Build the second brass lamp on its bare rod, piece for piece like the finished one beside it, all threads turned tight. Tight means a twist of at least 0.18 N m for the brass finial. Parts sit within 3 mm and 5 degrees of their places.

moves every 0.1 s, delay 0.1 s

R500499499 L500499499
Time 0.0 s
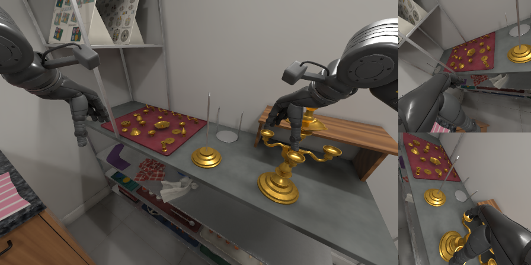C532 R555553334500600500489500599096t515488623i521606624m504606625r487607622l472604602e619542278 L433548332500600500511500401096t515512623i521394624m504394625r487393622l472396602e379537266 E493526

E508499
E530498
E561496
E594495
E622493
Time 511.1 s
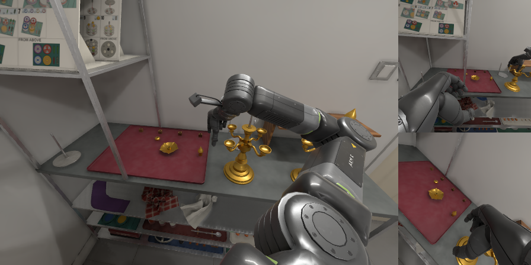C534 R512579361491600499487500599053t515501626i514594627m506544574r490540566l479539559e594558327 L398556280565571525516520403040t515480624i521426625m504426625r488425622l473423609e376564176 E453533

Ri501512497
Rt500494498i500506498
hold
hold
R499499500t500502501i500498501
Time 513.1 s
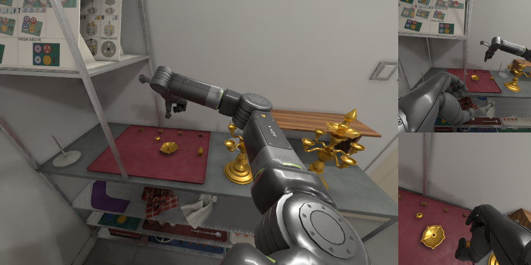C534 R466582409485598509546499589019t516522606i517569607m506544574r490540566l479539559e534550352 L398556280565571525516519403040t515480624i521426625m504426625r488425622l473423609e377564176 E453533

R474519526502515503500i500501500
R483530518502515503500
R491541510502515503500
R497547504502514503500
R500548501502513502500
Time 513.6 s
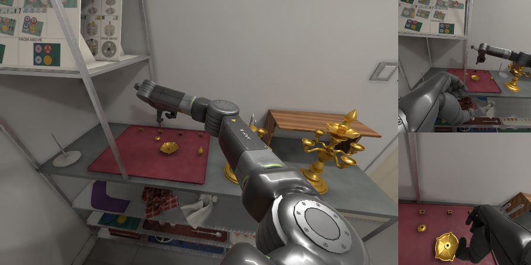C534 R458600418484597516568500573018t516524606i517570607m506544574r490540566l479539559e516558350 L398556280565571525516519403040t515480624i521426625m504426625r488425622l473423609e377564176 E453533

R501541499501509501500
R501533499
R501524499500501501500e498510499
R501521499e499508499
R501525499e495510499
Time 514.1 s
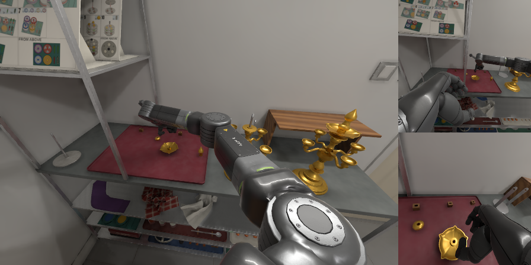C534 R458617418483597518574500567018t516524606i517570607m506544574r490540566l479539559e514565349 L398556280565571525516519403040t515480624i521426625m504426625r488425622l473423609e377564176 E453533

R501531499
R501527499
R501517499
R501507499
hold
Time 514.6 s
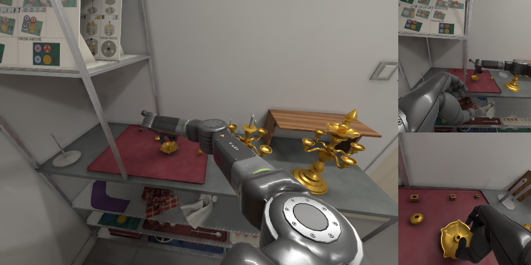C534 R458629418483597518574500567018t516524606i517570607m506544574r490540566l479539559e512571348 L398556280565571525516519403040t515480624i521426625m504426625r488425622l473423609e377564176 E453533

hold
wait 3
R502498499
hold
hold
hold
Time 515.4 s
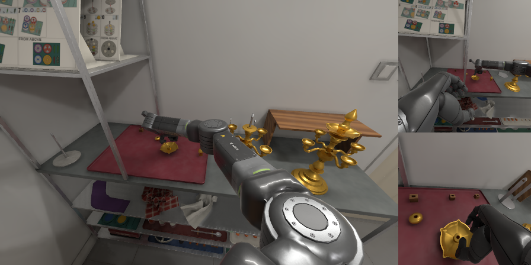C534 R458629418483597518574500567018t516524606i517570607m506544574r490540566l479539559e513570348 L398556280565571525516519403040t515480624i521426625m504426625r488425622l473423609e377564176 E453533

R500503499
R500508499
R500516499501501499500
R500520499
R500523499500500500500
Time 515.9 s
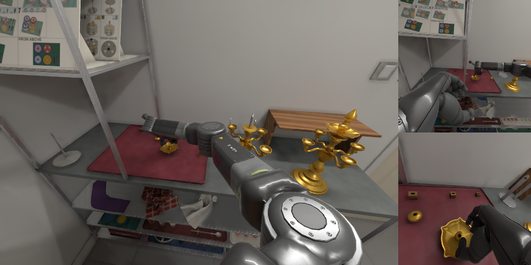C534 R458635418484597518575499567018t516524606i517570607m506544574r490540566l479539559e511574347 L398556280565571525516519403040t515480624i521426625m504426625r488425622l473423609e377564176 E453533

R501521499
R501518499
R501513499
R501507499
hold
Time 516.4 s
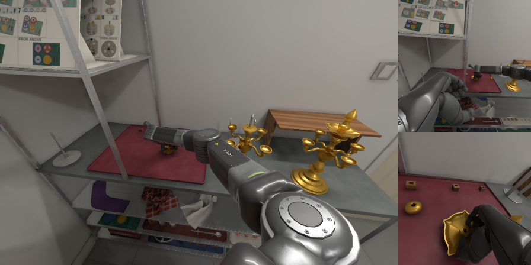C534 R458643418484597518574500567018t517524606i517570607m506544574r490540566l479539559e509578345 L398556280565571525516520403040t515480624i521426625m504426625r488425622l473423609e377564176 E453533

Ri500501501
R501503500t500503500i500498501
Rt500505500i500496500
Rt501505500i501495500
Ri501495500
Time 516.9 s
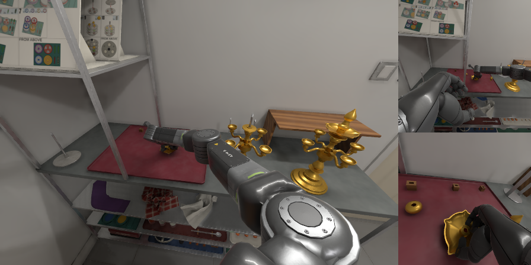C534 R458643418484597518574500567013t517527606i517566607m506544574r490540566l479539559e508578345 L398556280565571525516520403040t515480624i521426625m504426625r488425622l473423609e377564176 E453533

Ri500496501
Rt500501500i500498500
Rt499500499i500498499
Rt499506497i501492496m500500497r500500497l500501498
Rt500512495i502488493l501500497
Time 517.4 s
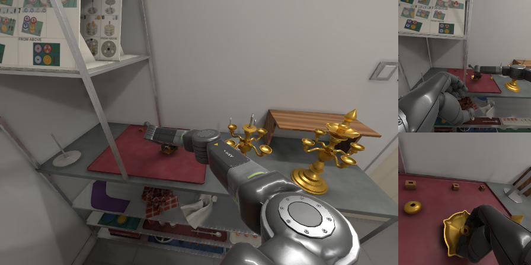C534 R458644418484597518574500567009t518529606i518563607m507544574r490540565l478539559e508578345 L398556280565571525516519403040t515480624i521426625m504426625r488425622l473423609e377564176 E453533

Rt501513495i503487493m500500497r500500497l501501497
Rt501514494i503484492m500500497r500500497l501501498
Rt501514494m500500497r500500497l501501498
Rm500500497r500500497l500500498
Rm500500497r500500497l500500498
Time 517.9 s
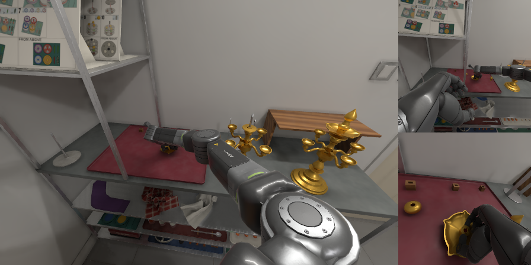C534 R458644418484597518574500567008t518530606i518563608m507544568r490540561l479540555e508578345 L398556280565571525516520403040t515480624i521426625m504426625r488425622l473423609e377564176 E453533

hold
R501499499m500500497r500501497l500501498
R501495499
R500488499m500500497l500501498
R500478499501499500500t500512494i503485491m500501498r500501499
R501469499501498500500t500514493i503484490l500501499e510483507
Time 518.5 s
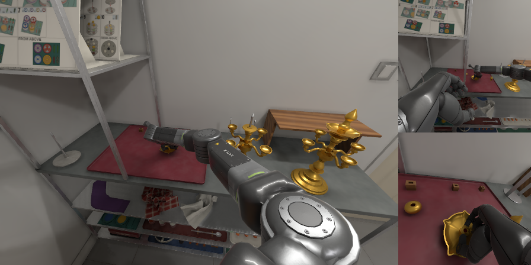C534 R458641418484597518574500567008t518530606i518563609m507544564r490541557l478541552e510576346 L398556280565571525516519403040t515480624i521426625m504426625r488425622l473423609e377564175 E453533

R502459499500496500500r500502499e512478509
R502451499499494500500e516476508
R501454499499493500500e515479506
R500460500500494500500
R500470500500496500500
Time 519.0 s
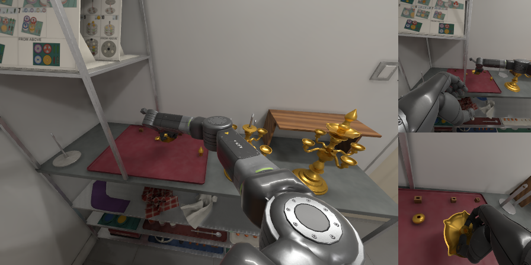C534 R458620418482597516568500574009t518530606i518563609m507545563r490543556l478542551e517566350 L398556280565571525516520403040t515480624i521426625m504426625r488425622l473423609e377564175 E453533

R500475499500497500500
R501471499500496500500
R501461499500494501500
R502452499499493501500
R503447498499492500500e507476501
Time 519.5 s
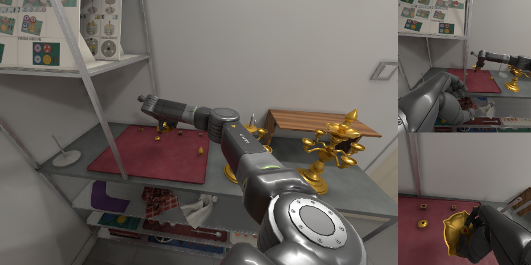C534 R458604418481597514561500579009t518530606i518563609m507545563r490543556l478542551e522558351 L398556280565571525516519403040t515480624i521426625m504426625r488425622l473423609e377564175 E453533

R508447496500492500500e514476501
R516452493500491500500e522481502
R528461488500491500500e537488502
R538469484500491500500e547492500
R546480481499491500500e555498497
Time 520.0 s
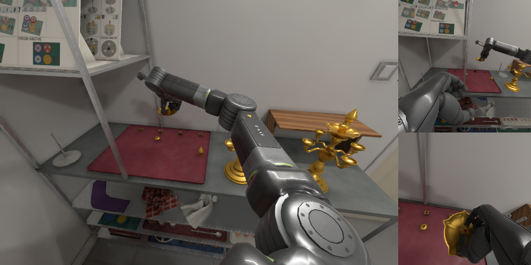C534 R467580414479597511548501588009t518530606i518563609m507545563r490543556l478542551e538550351 L398556280565571525516520403040t515480624i521426625m504426625r488425622l473423609e377564175 E453533

R549484480499492500500e554500494
R549485479499492500500
R548486478499492500500
R548485479499492500500
R548484479499492500500
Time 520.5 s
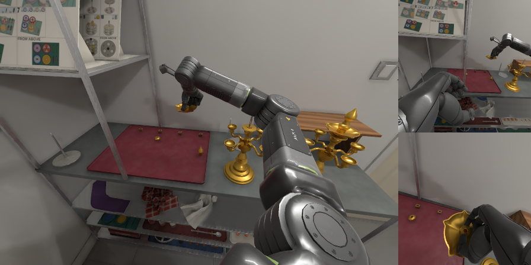C534 R491572403477597507534501594009t518530606i518563609m507545563r490543556l478542551e565551345 L398556280565571525516519403040t515480624i521426625m504426625r488425622l473423609e377564176 E453533

R548482479499492500500
R548480479499492500500
R547479479499491500500
R546478479499492500500
R544479480500492500500
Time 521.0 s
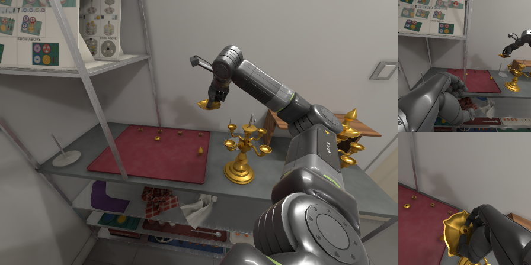C534 R516563393476597502519502598009t518530606i518563609m507545563r490543556l478542551e586555334 L398556280565571525516519403040t515480624i521426625m504426625r488425622l473423609e376564176 E453533

R541482482500492500500
R538487484499493500500
R533494485499495500500
R530499486500495500500e518511481
R529501487500495500500e515514481 Le500501501
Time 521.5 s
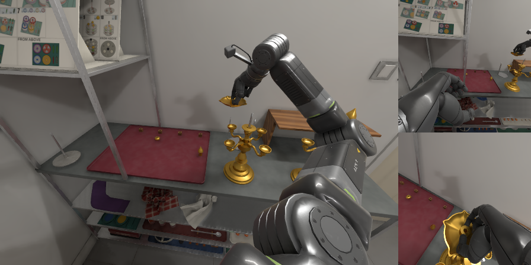C534 R537557384476597499507503600009t518530606i518563609m507545563r490543556l478542551e597560322 L398555280565571525516519403040t515480624i521426625m504426625r488425622l473423609e376564176 E453533

R529502487499495500500
R528501487499495500500t501513494i504483489
R523502489500496500500
R516500492500497500500
R507499495
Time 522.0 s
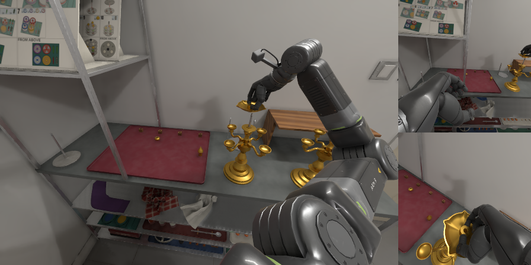C534 R551559378476597497499503600009t518530607i518563609m507545563r490543556l478542551e603566313 L398556280565571525516519403040t515480624i521426625m504426625r488425622l473423609e376564176 E453533

R501498498
hold
hold
R499498500
hold
R499499499
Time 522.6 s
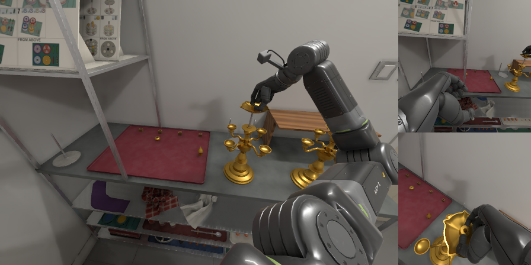C534 R552559377476597496498503600009t518530607i518563609m507545563r490543556l478542551e603566313 L398556280565571525516520403040t515480624i521426625m504426625r488425622l473423609e376564176 E453533

R498501499501500500500
R498503499501500501500
R499504499
R499503499
R499503499
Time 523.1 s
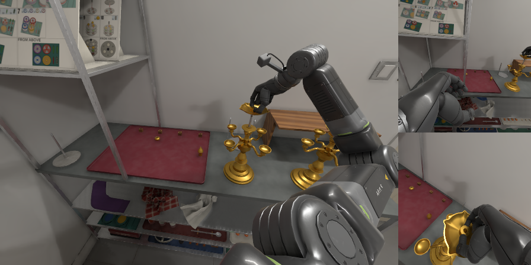C534 R552562377475597497498503600009t518530607i518563609m507545563r490543556l478542551e604567311 L398556280565571525516520403040t515480624i521426625m504426625r488425622l473423609e376564176 E453533

R499503499
hold
hold
hold
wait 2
R498498499
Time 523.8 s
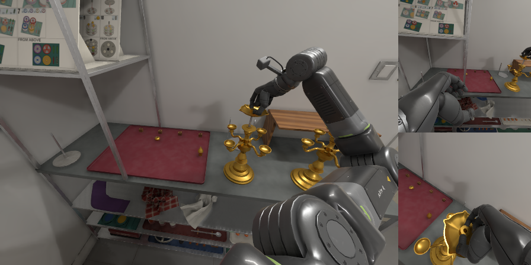C534 R552563377475597497498503600009t518530607i518563609m507545563r490543556l478542551e605567310 L398556280565571525516520403040t515480624i521426625m504426625r488425622l473423609e376564176 E453533

hold
hold
hold
R498502499
R498508499
R499516499
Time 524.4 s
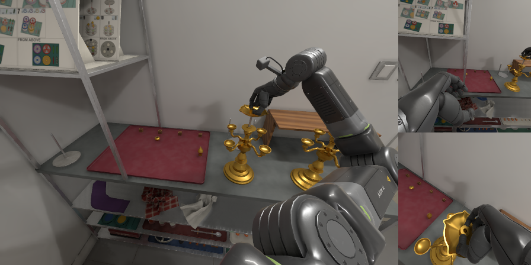C534 R552564377475597497498503600009t518530607i518563609m507545563r490543556l478542551e605567309 L398556280565571525516520403040t515480624i521426625m504426625r488425622l473423609e376564176 E453533

R499521499e506509487
R499520499e504508490
R499515499e503506491 Le500498497
R499511499e502504494
R499507500t500510496i503487492
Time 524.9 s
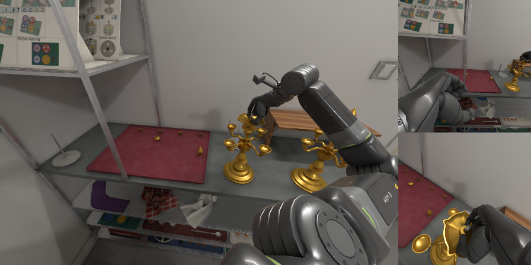C534 R552574377475597497498503600009t518530607i518563609m507545563r490543556l478542551e607571304 L398555280565571525516520403040t515480624i521426625m504426625r488425622l473423609e376564176 E453533

R499503500t500503499i501495498
Rt500499500i499500500
Rt500498500i499502500
Rt500498500i499502500
Rt500497500i500503500
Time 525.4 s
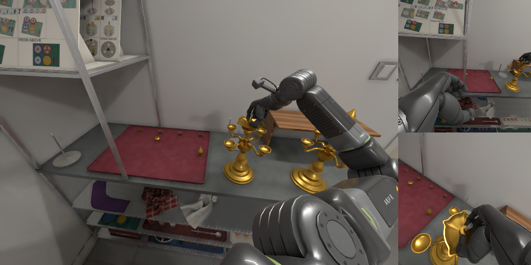C534 R552576377475597497498503600011t518528607i518564609m507545563r490543556l478542551e608571304 L398556280565571525516520403040t515480624i521426625m504426625r488425622l473423609e376564176 E453533

Rt499495501i499505500m500500502r500499501l500499501
Rt499495501i500504499m500499506r500497503l500500503
R499500499t498495500m500500506r500498506l500499504
Rm500500506r500499504l501497504
Rt498496499i499502500m500500505r500500503l501498505
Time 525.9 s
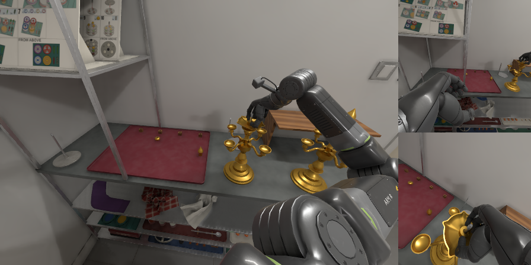C534 R552576377475597497498503600015t518525606i518567607m507544569r490540560l478541554e608571304 L398556280565571525516520403040t515480624i521426625m504426625r488425622l473423609e376564176 E453533

Ri499503500m500499504r500500502l500500503
Rm500499503r500500502l500500503
Ri500501500r500500504
Rt500501500i501497499m499500500r500500502
R499500499t500505499i501493498m500500497r500501499l501500498
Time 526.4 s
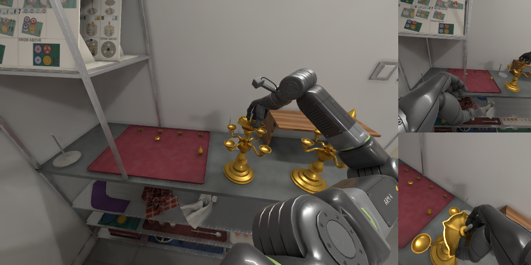C534 R552576377475597497498503600016t517524605i517568607m506543574r490540565l478539559e608571304 L398556280565571525516520403040t515480624i521426625m504426625r488425622l473423609e376564176 E453533

R499495499t500508498i501491497r500500497
R499487499t500500501i499503502m500500501r500500502l500500501
R501477500i499506502r500500502l500500502
R503473499t500496502i499506502
R502483499r500500501
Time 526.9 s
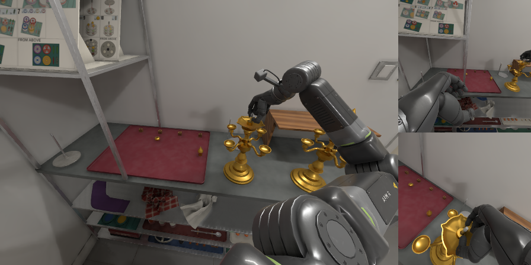C534 R553568377475597497498503600015t517526606i517569608m506543574r491540565l479539559e606569307 L398556280565571525516520403040t515480624i521426625m504426625r488425622l473423609e376564176 E453533

Rt500499500i500500501
R499499500i500499500
R504496500
R516489501
R523485501
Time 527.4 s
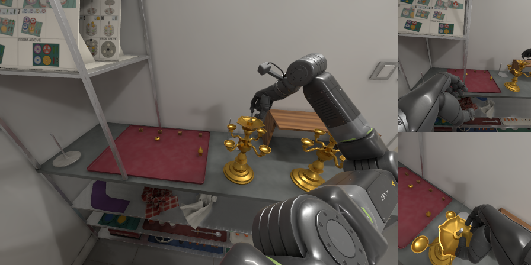C534 R556565377475597497498503600016t517525606i517568608m506543574r491540566l479539560e606568308 L398556280565571525516520403040t515480624i521426625m504426625r488425622l473423609e376564176 E453533

R521487499500499500500
R512493496500497500500
R499499491500494500500
R487504484500490500500
R479507477501486500500
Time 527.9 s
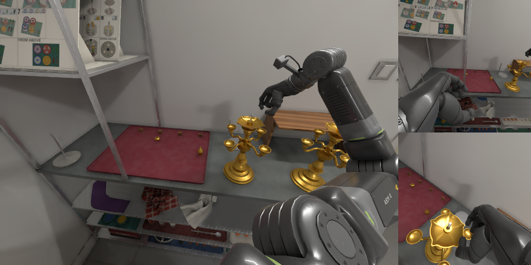C534 R560563374475597495489503599016t517525606i517568608m506543574r491540566l479539560e607569305 L398556280565571525516520403040t515480624i521426625m504426625r488425622l473423609e376564176 E453533

R475508473501482500500e502511492
R475509471500481500500e501511494
R474510471500481500500e501510494
R474510471500481501500e500509495
R474509471500480501500
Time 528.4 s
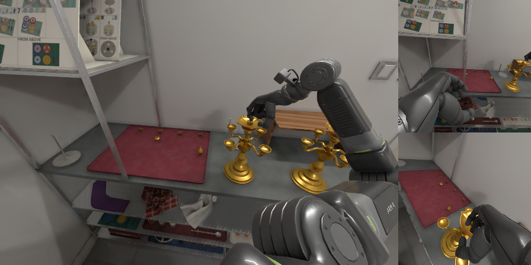C534 R547568359478597488457501590016t517525606i517568608m506543574r491540566l479539560e608575302 L398556280565571525516520403040t515480624i521426625m504426625r488425622l473423609e376564176 E453533

R474509471500480501500
R475510471500481501500
R476508474500483501500
R481506480500487500500e499505501
R487504486500491500500e498504502
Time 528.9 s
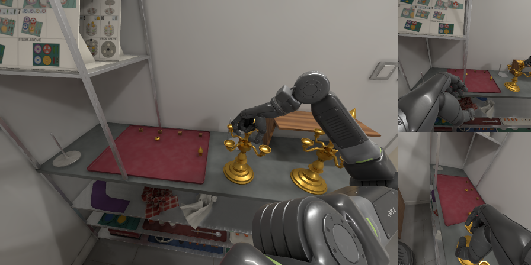C534 R535573345482597482431500572016t517525606i517568608m506543574r491540566l479539560e608577301 L398556280565571525516520403040t515480624i521426625m504426625r488425622l473423609e376564176 E453533

R493502492500495500500
hold
hold
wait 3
R498500501
hold
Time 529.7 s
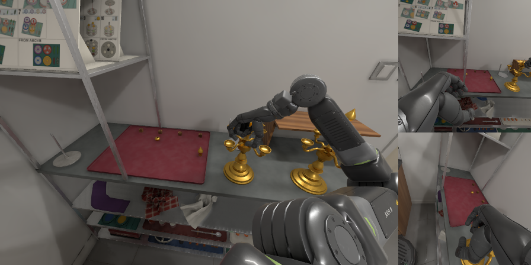C534 R534574343482597481428500569016t517525606i517568608m506543574r491540566l479539560e608578301 L398556280565571525516520403040t515480624i521426625m504426625r488425622l473423609e376564176 E453533

hold
hold
Re501497499
Re507489491
Re510481486
Re510477485
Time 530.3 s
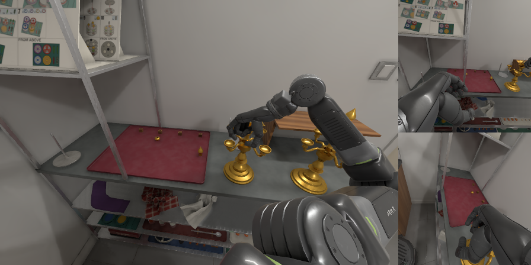C534 R534574343482597481428500569016t517525606i517568608m506543574r491540566l479539560e610573298 L398556280565571525516520403040t515480624i521426625m504426625r488425622l473423609e376564176 E453533

Re509477485
Re508475485
Re507474484 Le500498500
Re506471483
Re504473485
